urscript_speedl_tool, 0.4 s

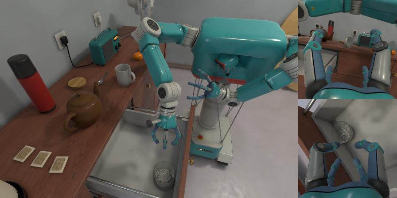R 56 585 386, -6 91 -42, 13 42 90, 50, tips 0 -32 122, 31 0 122, 0 31 122, -31 0 122. L 216 496 658, -94 -31 16, 34 -78 52, 126, tips 0 71 123, 70 0 123, 0 -70 123, -70 0 123. Camera 770, -1 67 74, 100 2 0

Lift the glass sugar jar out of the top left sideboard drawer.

speedl(in_tool([-0.015, 0.028, 0.106, 0.00, 0.00, 0.00]), a=5) # right
rq_move(141) # right
set_thumb([0.000, 0.000, 0.000]) # right
set_index([-0.001, 0.000, -0.001]) # right
set_middle([0.000, -0.001, -0.001]) # right
set_ring([0.001, 0.000, -0.001]) # right
speedl(in_tool([-0.048, -0.054, 0.014, -0.40, 0.15, 0.06]), a=5) # left
rq_move(0) # left
set_thumb([0.000, 0.000, 0.000]) # left
set_index([0.000, 0.000, 0.000]) # left
set_middle([0.000, 0.000, 0.000]) # left
set_ring([0.000, 0.000, 0.000]) # left
